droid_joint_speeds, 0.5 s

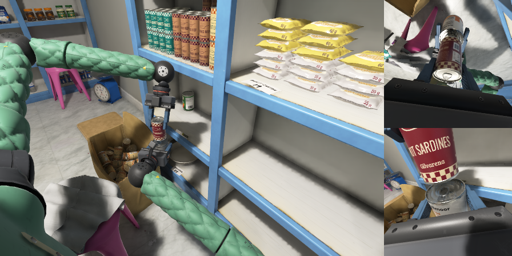R joints 51 -5 -90 105 -25 -70 -106, 548 450 518, 78 61 -13, 61 -79 0, 67. L joints -36 107 31 119 -56 88 67, 536 440 632, -38 -25 -89, 54 -84 0, 53. Torso joints 250. Camera 214 -181 1080, 52 65 -56, 78 -63 -1

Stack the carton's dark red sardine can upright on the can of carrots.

[0.00, 0.00, 0.00, 0.00, 0.00, 0.00, 0.00, 0.48, -0.04, 0.01, -0.02, 0.00, -0.02, -0.05, -0.02, 0.61, 0.000]
